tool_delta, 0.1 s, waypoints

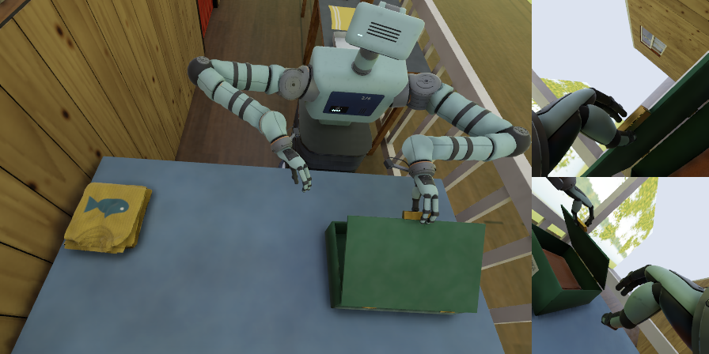R 141 674 401, 27 82 -50, 38 -57 -73, 43, tips 12 11 105, 18 67 105, 3 67 105. L 448 635 285, -3 71 -71, 3 71 71, 26, tips 13 -19 105, 18 -58 105, 4 -58 105. Base. Camera 1697, 4 85 53, 100 -5 0

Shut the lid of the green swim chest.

R500500501501499500500t500500500i500499500m500500500 L501522506500500499497t500497500i500499500m500500500 B500500500
